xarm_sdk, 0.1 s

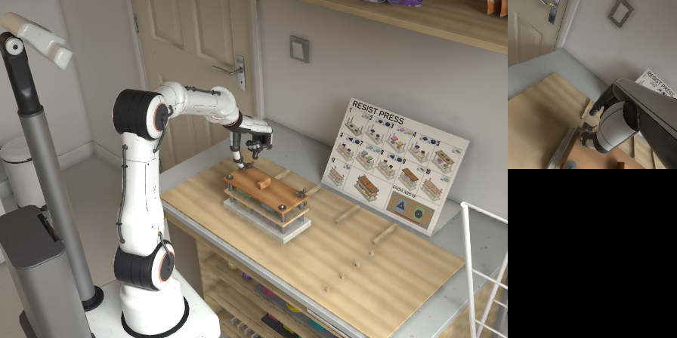R 574 317 147, 0 0 -100, 97 23 0, 27, tips 21 31 177, 22 97 178, 9 61 105, -14 57 94, -31 56 84. Base. Camera -289 -1033 1185, 45 69 -56, 82 -58 -5
arm.set_servo_cartesian([574.1, 317.0, 147.0, -180.0, 0.1, 103.5])
arm.set_gripper_position(167)
arm.move_thumb(20.8, 31.1, 177.0)
arm.move_index(21.7, 97.1, 178.3)
arm.move_middle(9.2, 61.4, 105.3)
arm.move_ring(-13.9, 56.8, 93.8)
arm.move_little(-30.6, 55.9, 84.5)
base.move(0.0, 0.0, 0.0)

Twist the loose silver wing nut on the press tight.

arm.set_servo_cartesian([567.1, 309.0, 144.0, -180.0, 0.1, 103.4])
arm.set_gripper_position(124)
arm.move_thumb(21.9, 32.4, 177.0)
arm.move_index(21.7, 84.1, 178.3)
arm.move_middle(9.1, 61.4, 105.5)
arm.move_ring(-13.9, 56.7, 93.8)
arm.move_little(-30.4, 56.0, 84.6)
